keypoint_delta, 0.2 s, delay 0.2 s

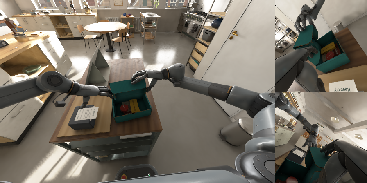R 19 363 391, -65 75 -13, -76 -66 1, 96, tips 17 -10 123, 29 103 125, 6 104 124, -18 103 121. L -225 417 312, 0 100 4, -88 2 -48, 96, tips 17 37 106, 32 -130 106, 6 -130 108, -20 -130 104. Base. Camera 1413, 0 72 69, 100 0 0

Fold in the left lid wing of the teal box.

R501508489494493512514514502t500500500i500499500m500482502r500499501 L501503493503498486496501498t500500500i500499500m500496498r500500500 B500500500
